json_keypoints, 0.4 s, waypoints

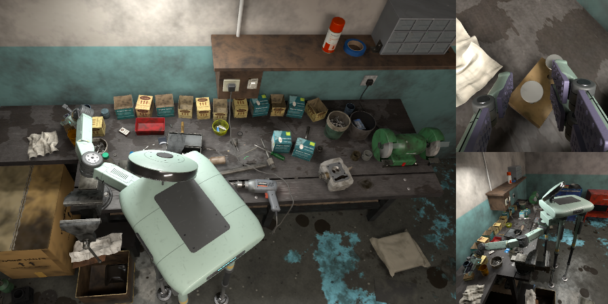R 1027 160 90, 65 34 -68, 47 -88 0, 38. Base. Camera -490 296 1757, 41 -38 -83, -60 -80 7
{"arm": {"points": [948.8, 118.9, 172.1, 1012.9, 185.8, 90.5, 1040.3, 134.2, 90.5]}, "base": [0.0, 0.0, 0.000]}

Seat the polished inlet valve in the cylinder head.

{"arm": {"points": [948.6, 118.7, 172.1, 1017.4, 176.8, 90.5, 1035.4, 142.9, 90.5]}, "base": [-0.1, 0.0, 0.000]}
